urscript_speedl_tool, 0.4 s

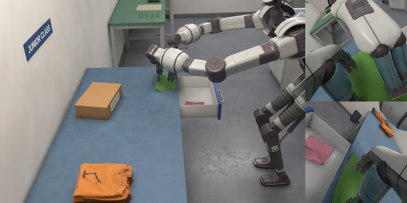R 90 1047 2127, -17 98 -1, -8 -2 -100, 84, tips 22 6 153, 30 110 154, 6 110 154. L 7 1046 2133, 1 100 0, -9 1 -100, 84, tips 21 -6 153, 30 -110 154, 6 -110 154. Base. Camera 1892, -2 51 86, 100 4 0

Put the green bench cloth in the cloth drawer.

speedl(in_tool([-0.004, 0.000, 0.008, 0.00, 0.00, 0.00]), a=5) # right
rq_move(74) # right
set_thumb([0.000, 0.000, 0.000]) # right
set_index([0.000, 0.000, 0.000]) # right
set_middle([0.000, 0.000, 0.000]) # right
speedl(in_tool([-0.006, -0.001, 0.007, 0.01, 0.00, 0.01]), a=5) # left
rq_move(75) # left
set_thumb([0.000, 0.000, 0.000]) # left
set_index([0.000, 0.000, 0.000]) # left
set_middle([0.000, 0.000, 0.000]) # left
set_base([0.000, 0.000, 0.000])
